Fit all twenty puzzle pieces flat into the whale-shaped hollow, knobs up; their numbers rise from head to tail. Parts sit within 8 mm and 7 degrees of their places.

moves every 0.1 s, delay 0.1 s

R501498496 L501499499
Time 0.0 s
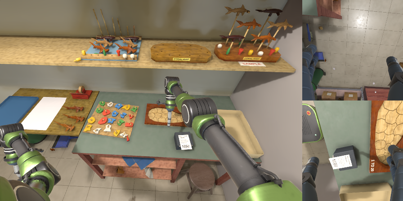C547 R527684388500600500506500600126t500425646i512574647m488574647e541597325 L329702316500600500494500400126t500575645i512426647m488426647e398640280 E503546

hold
hold
hold
hold
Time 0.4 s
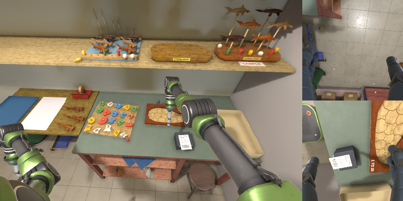C547 R527684388500600500506500600126t500425646i512574647m488574647e541598324 L329702316500600500494500400126t500575645i512426647m488426647e398640280 E503546

hold
hold
hold
hold
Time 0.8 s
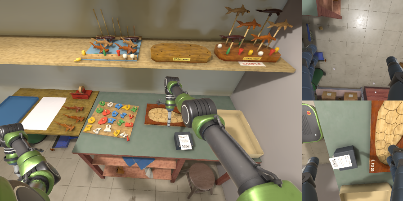C547 R527684388500600500506500600126t500425646i512574647m488574647e541598324 L329702316500600500494500400126t500575645i512426647m488426647e398640280 E503546

hold
hold
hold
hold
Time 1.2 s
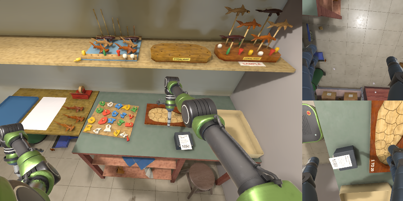C547 R527684388500600500506500600126t500425646i512574647m488574647e541598324 L329702316500600500494500400126t500575645i512426647m488426647e398640280 E503546

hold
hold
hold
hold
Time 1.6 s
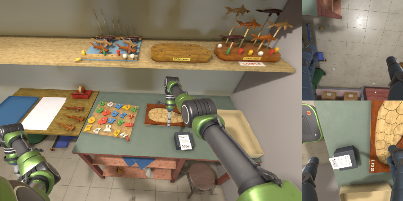C547 R527683388500600500506500600126t500425646i512574647m488574647e541598324 L329702316500600500494500400126t500575645i512426647m488426647e398640280 E503546

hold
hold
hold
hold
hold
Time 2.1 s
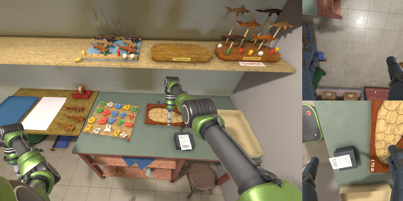C547 R527683388500600500506500600126t500425646i512574647m488574647e541598324 L329702316500600500494500400126t500575645i512426647m488426647e398640280 E503546

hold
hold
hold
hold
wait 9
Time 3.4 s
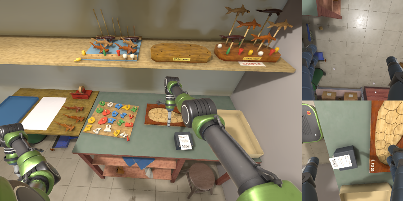C547 R527683388500600500506500600126t500425646i512574647m488574647e541598324 L329702316500600500494500400126t500575645i512426647m488426647e398640280 E503546

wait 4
R499501503504494503500t500507500i500493500m500493500 L503504490503499500500
R496504510509486507500t500512500i500488500m500488500e500519493 L505511481506497499500
R492507519516473511500t500511500i500489500m500489500e501536486 L509518470510495499500
R488507522520462514500t500511499i500490499m500490499e501545481 L513521463512493498500
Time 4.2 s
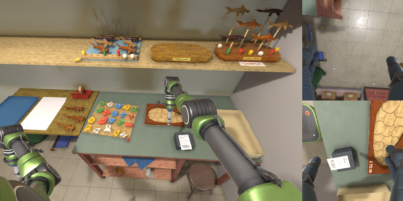C547 R526684390496600505498495600113t500434646i512565647m488565647e541602322 L330704313501600503495503400126t500575645i512426647m488426647e400643275 E503546

R487505521523452515500t500511500i500489500m500489500e501549477 L517521458514491498500
R487502515524445513500t500511500i500489500m500489500e502548476 L521518455515490498500
R491500506523441510500t500512500i500488500m500488500 L524513454517489498500
R495498497521439506500t500511500i500489500m500489500 L526508453518488499500
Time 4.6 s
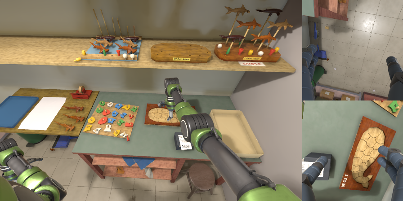C547 R521686398472594521448467579085t500448646i512550647m488550647e542618315 L335711300502598520506520402126t500575645i512426647m488426647e409652263 E503546

R502496486519438501500t500511500i500489500m500489500 L530504455519488500500
R508493477517438496500t500511500i500488500m500488500 L533501457519489501500
R516491468515438491500t500512500i500488500m500488500 L537500461517490501500
R524488462512438486500t500512500i500488500m500488500 L540499465516491501500
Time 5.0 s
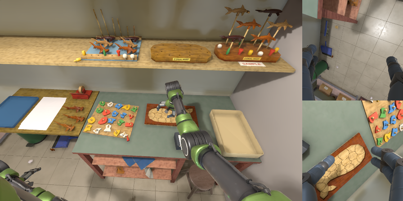C547 R522685393460590516413457524058t500462646i512537647m488537647e543633303 L344712288498592539517539410126t500575645i512426647m488426647e423659251 E503546

R534485455510439480500t500512500i500488500m500488500 L544499469514491500500
R542482451508441476500t500512500i500488500m500488500 L546499473513492500500
R547479449505446472500t500507498i500494499m500494499 L547497476512492499500
R549477450503453471500t500503500i500497500m500497500 L547495479511492499500
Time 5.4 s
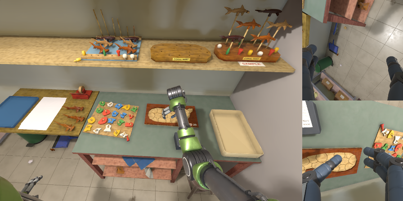C547 R531681382472596505408474469034t500474646i512525647m488525647e545645289 L356712280494586551524550417126t500575645i512426647m488426647e440662244 E503546

R543479459501463475500t500506499i500495499m500495499 L541492483510493499500
R533483469500474481500t500514496i500489497m500489497 L533492488508495500500
R521489481500485488500t500502500i500498500m500498500 L521494493506497500500
Rt500497501
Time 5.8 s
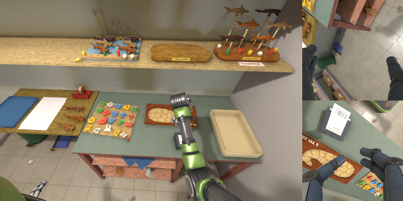C547 R544675369497600501425498434015t500485643i512517645m488517645e547652279 L368709276490580559530559425126t500575645i512426647m488426647e453661242 E503546

L505499498
hold
L501499499500500500500
hold
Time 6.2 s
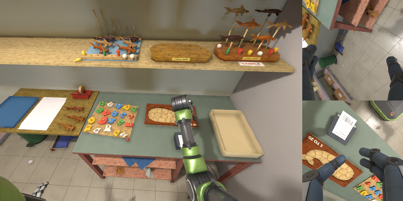C547 R546674368500600500426500432025t500478645i512521646m488521646e547652278 L369709275490579560531560426126t500575645i512426647m488426647e455661242 E503546

hold
hold
R501499498 L501499498
R501499498
hold
R501499498 L501499498
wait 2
R501501499 L501501499
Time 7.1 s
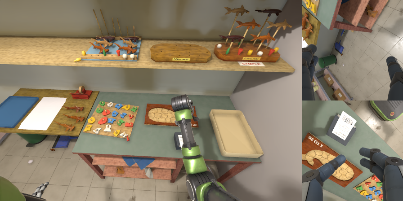C547 R546674368500600500426500433025t500478645i512521646m488521646e547652277 L369709275490579560531560426126t500575645i512426647m488426647e455661242 E503546

R501505499e500505501 L501505499e500506500
R501511499e500512501 L501512499e500513500
R501519498e500520501 L500519499e500521500
R501526499e500526500 L500526499e500526500
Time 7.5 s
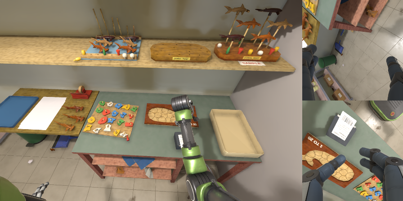C547 R546674368500600500426500433025t500478645i512521646m488521646e547652277 L370709275490579560531560426126t500575645i512426647m488426647e455661242 E503546

R500533499e500529499 L500533499e500528500
R500535499e500530499 L501534499e501529500
R500533499e500530499 L501533499e501529500
R501530499e500529500 L501530499e500529500
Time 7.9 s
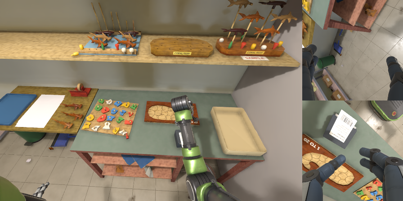C547 R546676368500600500426500433025t500478645i512521646m488521646e547651277 L370711275490579560531560426126t500575645i512426647m488426647e455660242 E503546

R501528499e500529501 L501528499e500529500
R501528498e500529501 L500528499e500529500
R501528499e500529501 L500528499e500529500
R501527499e500529501 L500527499e500529500
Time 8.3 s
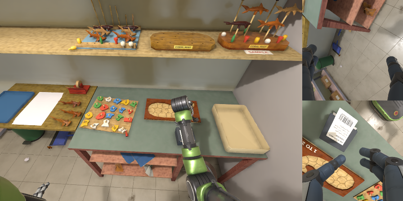C547 R546676368500600500426500433025t500478645i512521646m488521646e547652277 L369711275490579560531560426126t500575645i512426647m488426647e455661242 E503546

R500527499e500529501 L501527499e500529500
R500527499e500529501 L501527499e500529500
R500529499e500529501 L501529499e500529500
R501529499e500529501 L500529499e500529500
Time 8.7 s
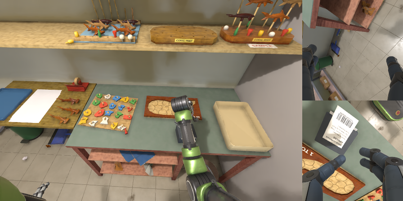C547 R546675368500600500426500433025t500478645i512521646m488521646e547652277 L370710275490579560531560426126t500575645i512426647m488426647e455661242 E503546

R501528499e500529501 L500529499e500529500
R501528499e500529501 L500528499e500529500
R501527499e500529501 L501527499e500529500
R500524499e500528502 L501523499e500529500
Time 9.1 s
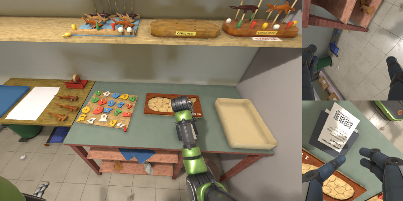C547 R546675368500600500426500433025t500478645i512521646m488521646e547652277 L369710275490579560531560426126t500575645i512426647m488426647e455661242 E503546

R500518499e499523503 L501518499e500525500
hold
hold
hold
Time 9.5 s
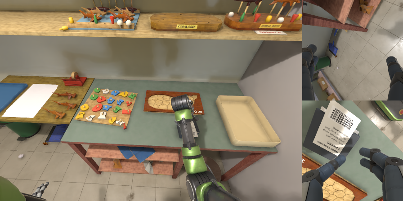C547 R546674368500600500426500433025t500478645i512521646m488521646e547652278 L370709275490579560531560426126t500575645i512426647m488426647e455661242 E503546

hold
hold
B504503505
B512510514
B521518526
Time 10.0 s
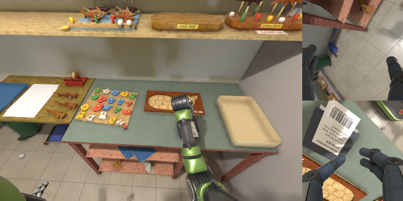C546 R545674369499600501426500432025t500478645i512521646m488521646e547652278 L369708276489579560531560426126t500575645i512426647m488426647e454661243 E503546

R498501502 B530525535
B537531544
B543536552
B547541558
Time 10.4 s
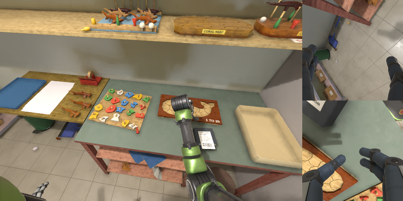C547 R545674368500600500426500432025t500478645i512521646m488521646e546652278 L369709275490579560531560426126t500575645i512426647m488426647e454661242 E503546

B550544562
B552546565
B552546566
L499500499 B552546565
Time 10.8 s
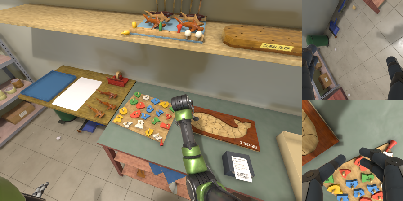C547 R546674368500600500426500432025t500478645i512521646m488521646e547652277 L369709275490579560531560426126t500575645i512426647m488426647e454661242 E503546

B549544562
B546541558
B541536552
B536530544
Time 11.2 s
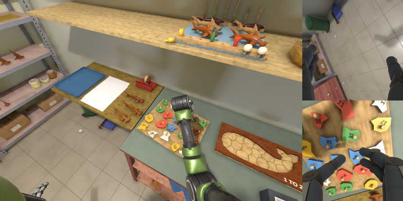C547 R546674367500600500426500433025t500478645i512521646m488521646e548652276 L370709274490579560531560426126t500575645i512426647m488426647e455661241 E503546

B528523535
B520516524
B511509514
hold
